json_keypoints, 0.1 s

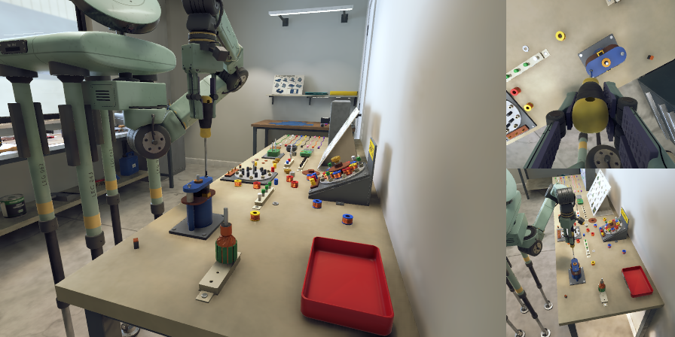R 488 -80 288, -1 0 -100, -42 -91 0, 31. Base. Camera 872 -671 331, -38 89 -26, 92 39 1
{"arm": {"points": [489.3, -79.7, 408.3, 499.0, -56.9, 288.2, 477.5, -102.9, 288.4]}, "base": [0.0, 0.0, 0.000]}

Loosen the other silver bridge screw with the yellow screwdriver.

{"arm": {"points": [487.4, -81.1, 406.3, 486.2, -60.6, 286.2, 489.4, -102.0, 286.3]}, "base": [-0.1, 0.0, 0.000]}
